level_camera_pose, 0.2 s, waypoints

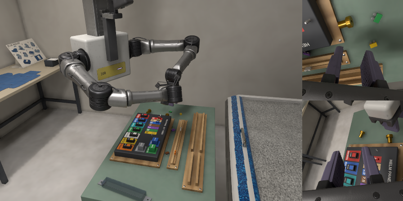R 46 505 1084, -28 43 86, 91 41 9, 33. L 115 611 1214, 0 100 0, 62 0 78, 33. Base. Camera 705, -1 44 90, 100 2 0
R512626521472543586591541509033 L529653554500600500562500578033 B500500500

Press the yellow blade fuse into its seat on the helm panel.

L534656559500600500538500592033
